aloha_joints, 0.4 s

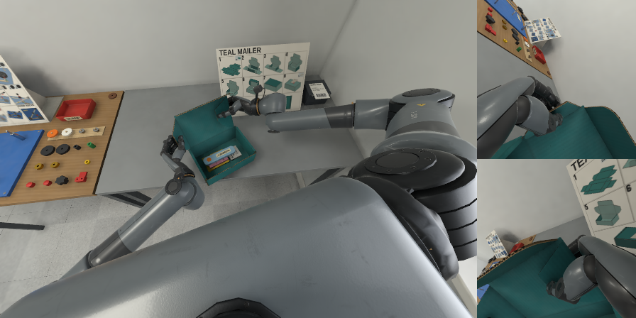R joints 38 71 -73 106 34 8 121, 566 -107 971, -4 95 -30, 97 -3 -25, 16, tips 17 30 123, 25 62 125, 6 62 124, -14 61 121. L joints 6 40 -54 128 125 71 -1, 488 64 982, 85 -52 1, -51 -84 17, 3, tips 17 -47 121, 25 -67 124, 6 -66 123, -14 -65 121. Torso joints 724. Base. Head -20 63. Camera 110 -22 1459, 43 -16 -89, -34 -94 0
[0.096, 0.691, -0.949, 2.239, 2.179, 1.238, -0.012, 0.03, 0.017, -0.047, 0.121, 0.025, -0.067, 0.124, 0.006, -0.066, 0.123, -0.014, -0.065, 0.121, 0.660, 1.234, -1.278, 1.856, 0.592, 0.141, 2.105, 0.16, 0.017, 0.030, 0.123, 0.025, 0.062, 0.125, 0.006, 0.062, 0.124, -0.014, 0.061, 0.121, 0.724, 0.000, 0.000, 0.000, -0.349, 1.099]

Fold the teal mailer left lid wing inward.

[0.133, 0.753, -0.939, 2.266, 2.298, 1.109, -0.024, 0.39, 0.017, -0.024, 0.123, 0.027, -0.077, 0.125, 0.006, -0.080, 0.125, -0.016, -0.077, 0.121, 0.659, 1.233, -1.277, 1.857, 0.591, 0.139, 2.104, 0.15, 0.016, 0.031, 0.123, 0.025, 0.060, 0.124, 0.006, 0.062, 0.124, -0.014, 0.061, 0.121, 0.724, 0.000, 0.000, 0.000, -0.348, 1.099]
